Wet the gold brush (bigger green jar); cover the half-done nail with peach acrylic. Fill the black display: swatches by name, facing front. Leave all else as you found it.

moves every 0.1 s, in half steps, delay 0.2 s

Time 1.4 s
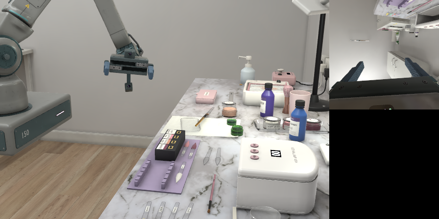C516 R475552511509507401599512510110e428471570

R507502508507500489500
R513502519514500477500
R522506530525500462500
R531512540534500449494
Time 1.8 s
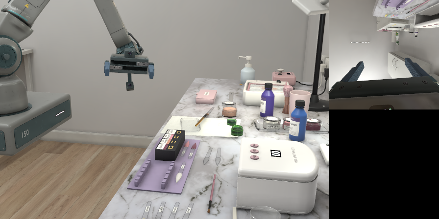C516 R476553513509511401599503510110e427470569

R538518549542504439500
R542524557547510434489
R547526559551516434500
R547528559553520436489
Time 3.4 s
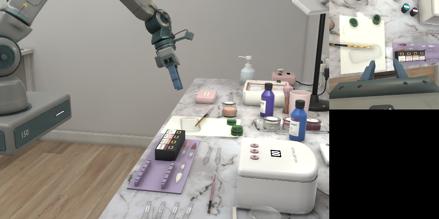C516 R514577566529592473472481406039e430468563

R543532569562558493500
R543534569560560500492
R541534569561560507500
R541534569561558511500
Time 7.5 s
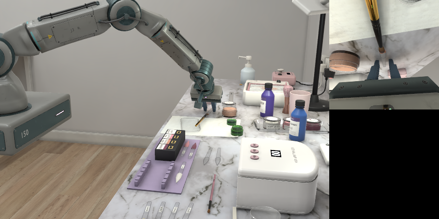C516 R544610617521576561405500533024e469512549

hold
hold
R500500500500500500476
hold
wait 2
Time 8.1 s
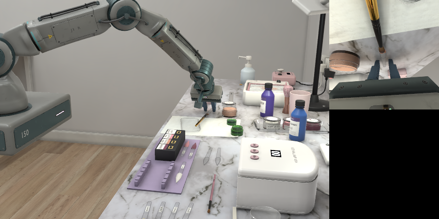C516 R544610617521576561405500533008e469512549

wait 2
R503498514
R508496527
R511488535
R510476525
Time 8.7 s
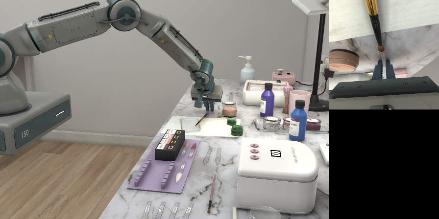C516 R544609620521577561405500533008e468514551

R495460482
R479452433500498500500
R466456394500496500500
R459466379
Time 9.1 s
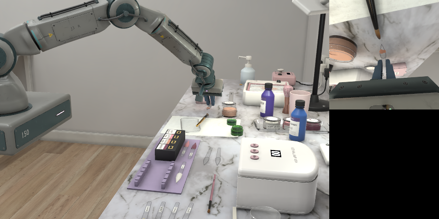C516 R543602617521577561405500532008e467507549

R456472371500496500500
R456474369500496500500
R456478369500496502500
R456480369500496502500
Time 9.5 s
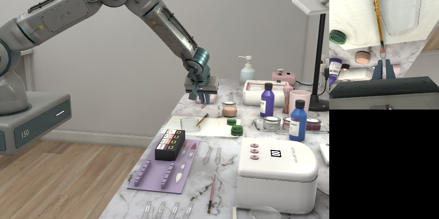C516 R535595590520576561405501530008e463492527

R454482369500496500500
R454484369500496500500
R456486369500496502500
R456488369498496502500
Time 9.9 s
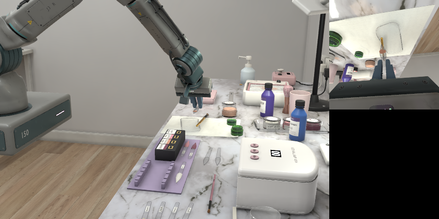C516 R525591561519576562404501528008e455483509

R456492369498496500500
R454494369500496500500
R456498367500496502500
R456502369500496502500
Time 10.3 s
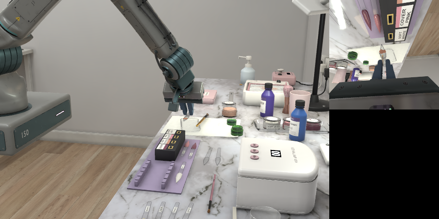C516 R515589533517577562403501525008e447478495

R458506371500496500500
R456510371
R456518371500498500500
R458526373500496502500
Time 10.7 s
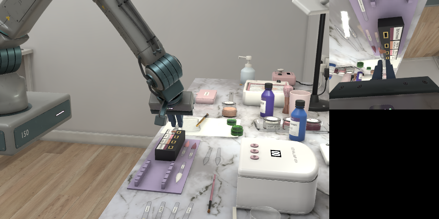C516 R506590505515577562403501523008e441479483

R461538383
R464544398498498500500
R474540426
R484532453500498500500e495530466
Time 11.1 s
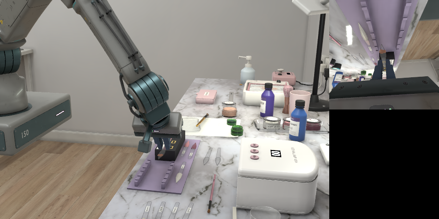C516 R497597480514576563402500521008e438486471

R492518479
R498506494
hold
hold
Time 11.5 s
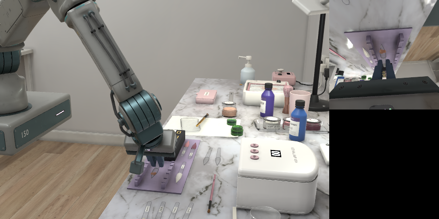C516 R495602473513576563402501520008e438491467

R501506516500502500500
R500514530
R501520534500502502500
R500524530502502502500
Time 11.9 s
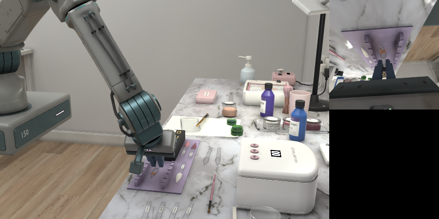C516 R495603476514577563402501521008e438490467

R501524518
R500520506
R500510500
R500502500500502500511
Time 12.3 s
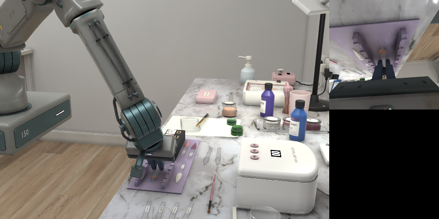C516 R495608480514576564402499522008e440493467

hold
hold
hold
hold
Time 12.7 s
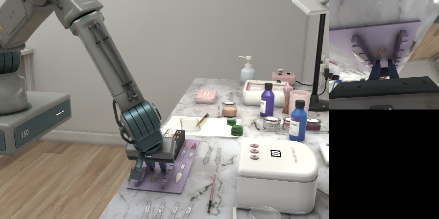C516 R495608480514576563403499522019e440493467

hold
R500478502
R503454510
R517444545
R532450584
R540462611502502500500
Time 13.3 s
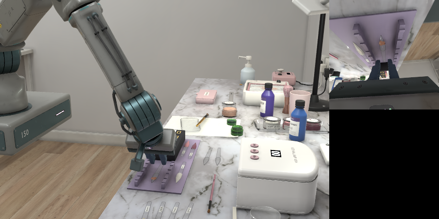C516 R497601484514576563403500523019e439487471

R543472621
R545480623502504498500
R547486625
R545492625
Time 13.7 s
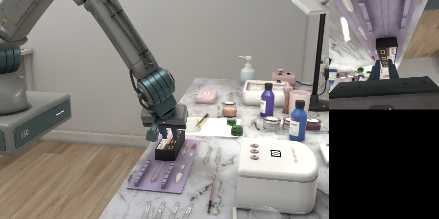C516 R506594510516575564403500524019e443481483

R545498625502502500500
R545502625502504500500
R545504625502504498500
R545506625502504498500
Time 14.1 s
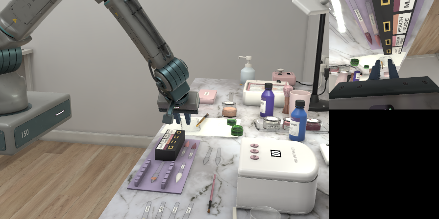C516 R516594537517575564403499526019e450482495

R547510625
R545514623502502498500
R545518621502504498500
R543520613
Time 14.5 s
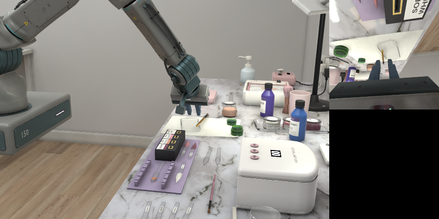C516 R526596564519574565404500528019e458487508

R538522603
R528522576500502500500
R518518549
R510508521502502498500
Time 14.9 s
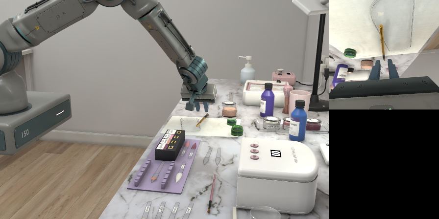C516 R534601586520574564404500529019e465496522

R502502506
hold
hold
R500500500
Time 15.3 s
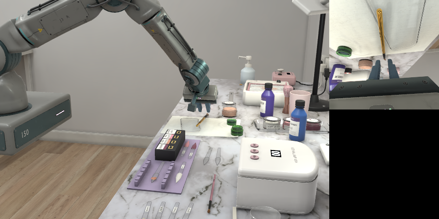C516 R535602589521573565405501530019e466497524

R502502502
R502506506500502500500
R500508506
R500508506
